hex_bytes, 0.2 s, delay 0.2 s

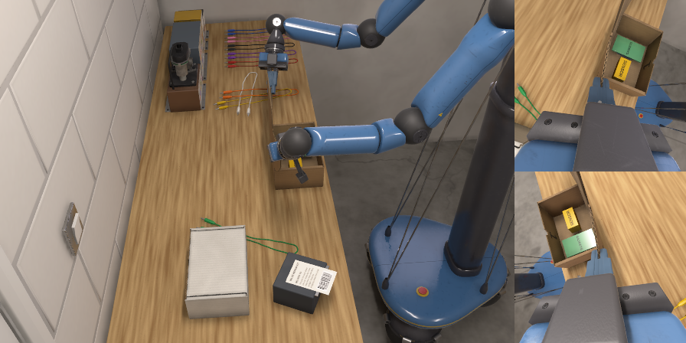R 0 1003 1532, -11 72 -68, -99 0 17, 2. L 17 1002 1193, -18 72 67, 96 -1 27, 2. Base. Camera 2056, -3 67 74, 100 5 0

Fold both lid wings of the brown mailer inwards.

80073680B5E68329DEF328018CA805A1783162AF4B800800800
